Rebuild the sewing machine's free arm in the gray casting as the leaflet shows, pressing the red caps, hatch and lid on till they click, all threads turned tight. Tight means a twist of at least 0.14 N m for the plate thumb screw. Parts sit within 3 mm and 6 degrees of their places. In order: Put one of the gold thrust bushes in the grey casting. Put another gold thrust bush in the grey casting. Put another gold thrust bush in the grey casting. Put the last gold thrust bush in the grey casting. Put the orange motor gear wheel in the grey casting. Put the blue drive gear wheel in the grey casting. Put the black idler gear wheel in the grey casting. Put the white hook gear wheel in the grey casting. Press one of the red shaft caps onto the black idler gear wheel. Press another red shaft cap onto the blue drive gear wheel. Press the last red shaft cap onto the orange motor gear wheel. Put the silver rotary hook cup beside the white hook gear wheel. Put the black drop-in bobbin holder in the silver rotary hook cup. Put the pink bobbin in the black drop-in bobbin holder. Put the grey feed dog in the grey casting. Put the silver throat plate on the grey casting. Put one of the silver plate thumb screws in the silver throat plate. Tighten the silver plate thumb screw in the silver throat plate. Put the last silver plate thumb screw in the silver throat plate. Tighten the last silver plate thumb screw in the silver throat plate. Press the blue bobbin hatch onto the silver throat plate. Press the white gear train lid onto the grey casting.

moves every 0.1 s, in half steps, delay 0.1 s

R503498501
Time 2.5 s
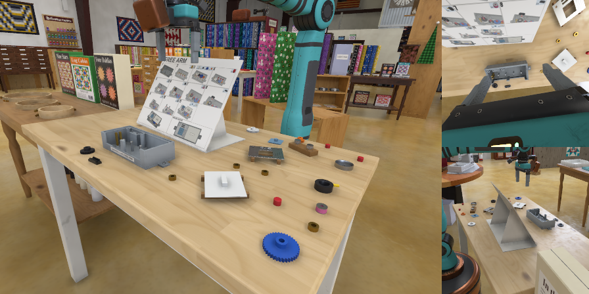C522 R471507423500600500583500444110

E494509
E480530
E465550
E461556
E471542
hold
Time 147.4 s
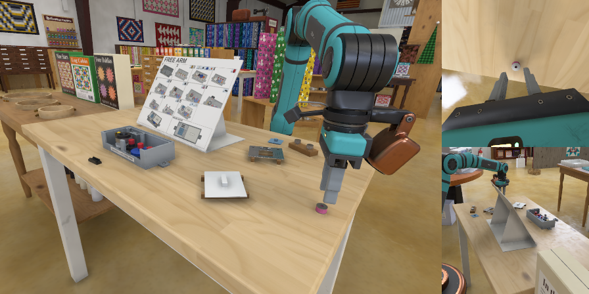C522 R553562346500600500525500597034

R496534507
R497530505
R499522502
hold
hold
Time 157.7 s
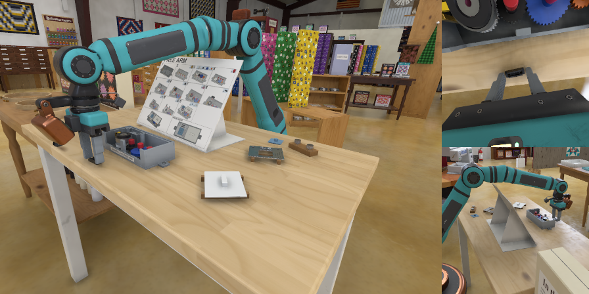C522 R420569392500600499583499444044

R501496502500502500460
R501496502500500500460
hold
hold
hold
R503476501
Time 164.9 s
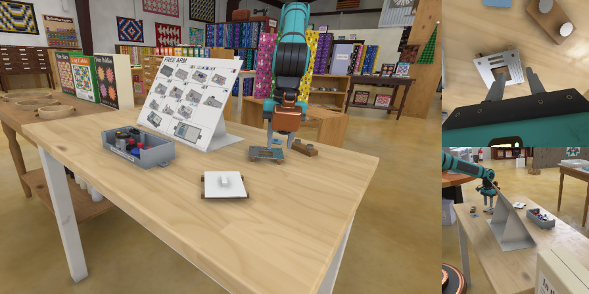C522 R545563410500600500599500484044

R499530504
R499522504
R500512502
hold
hold
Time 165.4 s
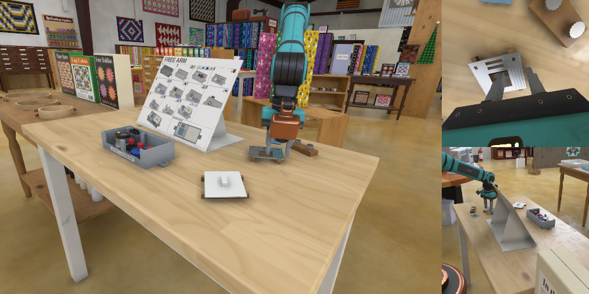C522 R544568411500600500599500484044

hold
R500498502500500500460
R500498502500500500460
R498498502500500500468
hold
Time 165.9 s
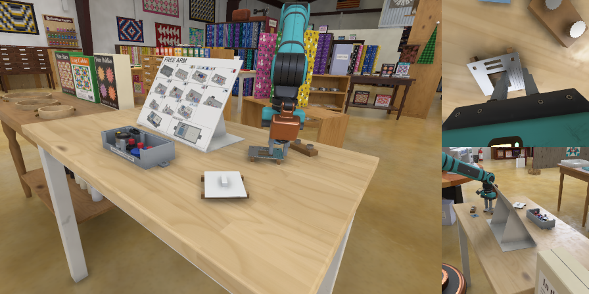C522 R544568410500600500599500484029

hold
R500498502
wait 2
R500476502
R494456499
R461434486
R422428468
R381436453
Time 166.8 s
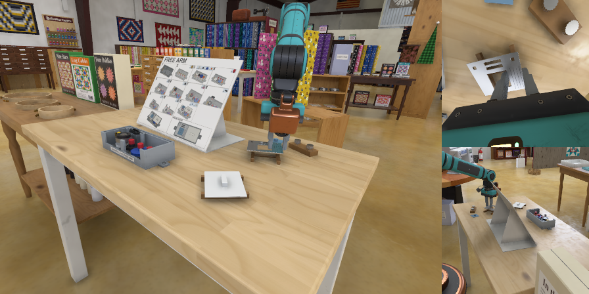C522 R542562410500600500599500484029

R353450443
R337464448
R329474457
R322482475
R319486493
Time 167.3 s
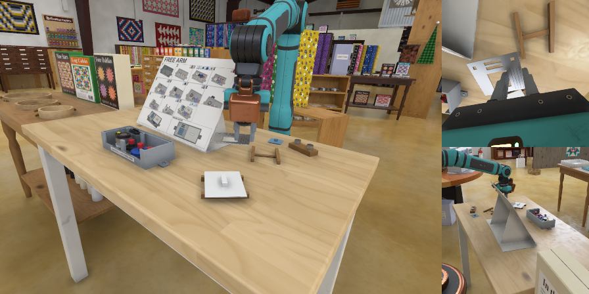C522 R515554400501600500599499484029

R317492512
R318496526500502502500
R320500540500516502500
R323502547500534502500
R324504552500564502500
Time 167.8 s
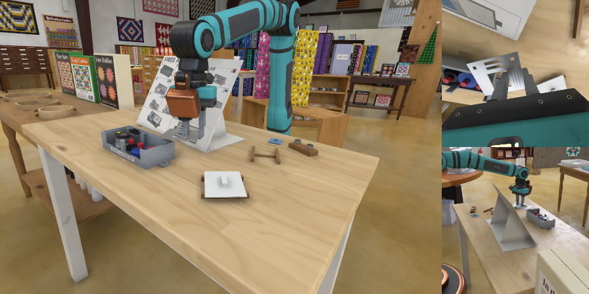C522 R481553402501600500598499481029

R325504551500584502500
R327508551501580502500
R335510546501562502500
R360510538
R391510529
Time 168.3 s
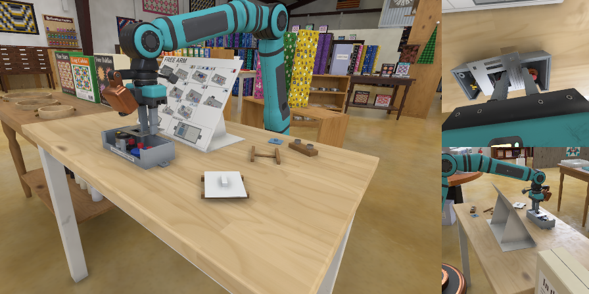C522 R446555411501600499579499439029

R433506518
R465502510
R488498504
hold
hold
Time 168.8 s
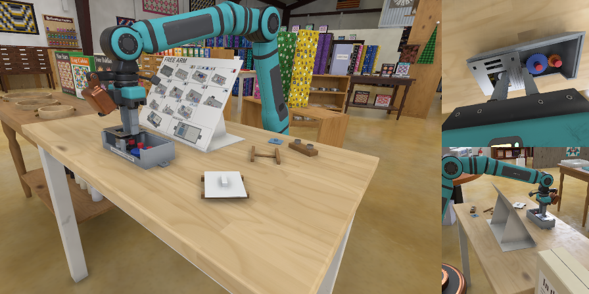C522 R438556414501600500578499437029

hold
hold
hold
R503496500
R504496499
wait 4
R504498499501502502500
R506502498
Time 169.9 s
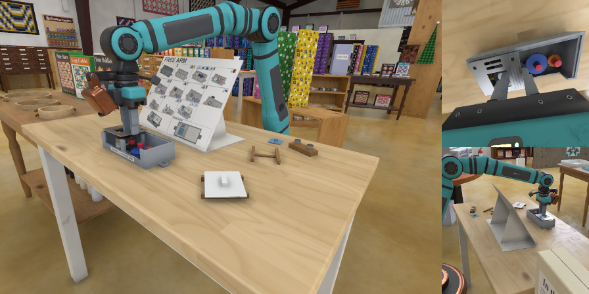C522 R438556413501600500578499437029

R506508498
R504512499
R503510500
R501504502
R501500502
